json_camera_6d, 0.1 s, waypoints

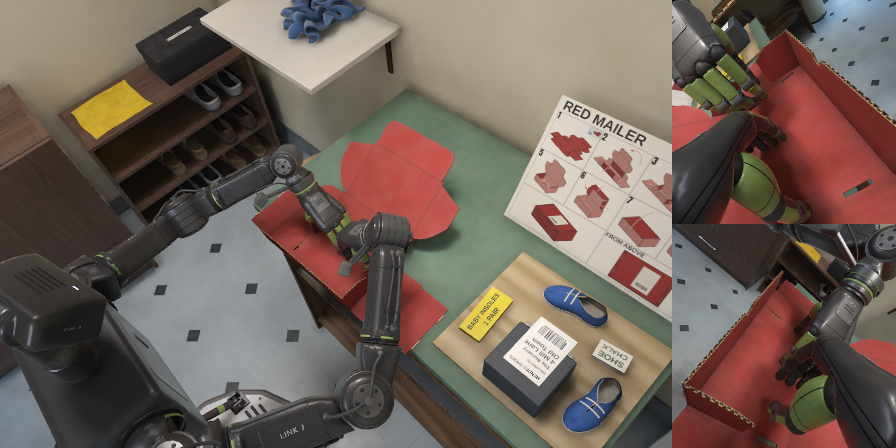R 47 83 1149, 16 58 80, -68 -52 52, 26, tips 15 27 124, 21 67 125, 4 68 125, -12 68 121, -28 71 110. L -17 37 1251, 18 59 79, -67 -51 54, 78, tips 17 1 124, 21 -92 125, 4 -92 125, -12 -94 122, -28 -95 107. Base. Camera 1025, -17 -59 -79
{"right": {"position": [0.047, 0.083, 1.149], "rotation": [-0.715, 0.626, -0.310, -0.679, -0.519, 0.519], "gripper": 0.026, "thumb": [0.015, 0.027, 0.124], "index": [0.021, 0.067, 0.125], "middle": [0.004, 0.068, 0.125], "ring": [-0.012, 0.068, 0.121], "little": [-0.028, 0.071, 0.110]}, "left": {"position": [-0.017, 0.037, 1.251], "rotation": [-0.722, 0.621, -0.303, -0.668, -0.514, 0.538], "gripper": 0.078, "thumb": [0.017, 0.001, 0.124], "index": [0.021, -0.092, 0.125], "middle": [0.004, -0.092, 0.125], "ring": [-0.012, -0.094, 0.122], "little": [-0.028, -0.095, 0.107]}, "base": [0.000, 0.000, 0.000]}

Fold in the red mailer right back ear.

{"right": {"position": [0.054, 0.110, 1.190], "rotation": [-0.716, 0.625, -0.310, -0.679, -0.522, 0.517], "gripper": 0.026, "thumb": [0.015, 0.027, 0.124], "index": [0.021, 0.067, 0.125], "middle": [0.004, 0.068, 0.125], "ring": [-0.012, 0.068, 0.121], "little": [-0.027, 0.072, 0.110]}, "left": {"position": [-0.016, 0.046, 1.264], "rotation": [-0.725, 0.615, -0.311, -0.670, -0.521, 0.529], "gripper": 0.076, "thumb": [0.015, -0.002, 0.125], "index": [0.021, -0.092, 0.125], "middle": [0.004, -0.093, 0.126], "ring": [-0.013, -0.094, 0.122], "little": [-0.028, -0.096, 0.106]}, "base": [0.000, 0.000, 0.001]}
